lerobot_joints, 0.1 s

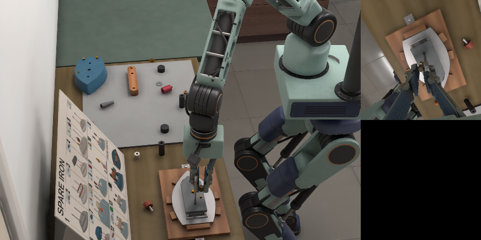R joints -33 40 27 95 -22 51 -18, 352 417 876, 0 0 -100, 100 -5 0, 11. Torso joints 321. Base. Camera 420 1418 1988, -1 -75 -66, -100 1 1
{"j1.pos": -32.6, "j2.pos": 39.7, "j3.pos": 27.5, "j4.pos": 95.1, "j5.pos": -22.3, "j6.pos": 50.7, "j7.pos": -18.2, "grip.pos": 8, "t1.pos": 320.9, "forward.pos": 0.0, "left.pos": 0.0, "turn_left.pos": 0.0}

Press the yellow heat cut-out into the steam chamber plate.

{"j1.pos": -32.8, "j2.pos": 40.4, "j3.pos": 27.2, "j4.pos": 95.2, "j5.pos": -22.7, "j6.pos": 50.0, "j7.pos": -18.0, "grip.pos": 0, "t1.pos": 320.9, "forward.pos": -0.1, "left.pos": 0.0, "turn_left.pos": 0.0}
